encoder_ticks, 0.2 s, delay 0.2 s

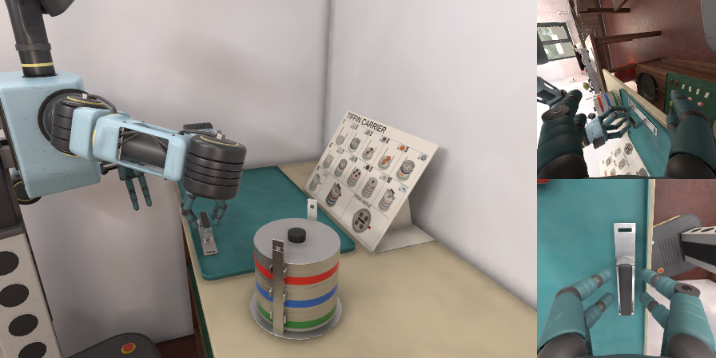R joints 73 64 -90 137 -105 85 95, 323 -190 62, -1 0 -100, -93 37 1, 36, tips 19 -26 131, 19 26 131, -19 26 131, -19 -26 131. L joints -25 7 -10 141 69 -100 -78, 218 5 107, -20 -88 -42, 27 36 -89, 112, tips 19 66 131, 19 -66 131, -19 -66 131, -19 66 131. Torso joints 639. Base. Camera -61 -971 523, 56 74 -38, 79 -61 -1
2881,2779,1029,3603,850,3019,3127,36,19,-26,131,19,26,131,-19,26,131,-19,-26,131,1761,2122,1935,3650,2833,907,1161,112,19,66,131,19,-66,131,-19,-66,131,-19,66,131,639,0,0,2048

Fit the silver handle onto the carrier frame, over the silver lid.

2873,2778,1023,3599,836,3011,3127,35,19,-24,131,19,24,131,-19,23,131,-19,-23,131,1761,2122,1935,3650,2833,907,1160,112,19,66,131,19,-66,131,-19,-66,131,-19,66,131,639,0,0,2048
